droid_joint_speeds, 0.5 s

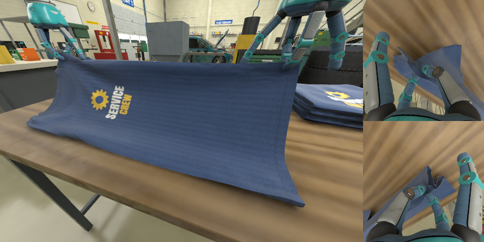R joints 98 28 -73 78 97 -92 -118, 486 -31 169, 1 0 -100, -99 -14 -1, 1, tips 0 -2 124, 75 0 122, 0 13 124, -76 0 122. L joints 95 102 -98 89 -72 83 10, 399 585 169, 0 -1 -100, 99 14 0, 0, tips 0 1 124, 75 0 122, 0 -12 123, -76 0 122. Torso joints 404. Base. Head 26 32. Camera 158 39 198, 77 37 -52, 44 -90 0

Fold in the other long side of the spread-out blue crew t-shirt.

[0.09, 0.18, 0.12, 0.44, 0.16, -0.10, 0.32, 1.00, 0.000, 0.000, 0.000, 0.000, 0.000, 0.000, 0.000, 0.000, 0.000, 0.000, 0.000, 0.000, 0.12, 0.34, 0.16, 0.34, -0.02, 0.27, 0.09, 1.00, 0.000, 0.000, 0.000, 0.000, 0.000, 0.000, 0.000, 0.000, 0.000, 0.000, 0.000, 0.000, -0.002, 0.000, 0.000, 0.000, 0.00, 0.00]
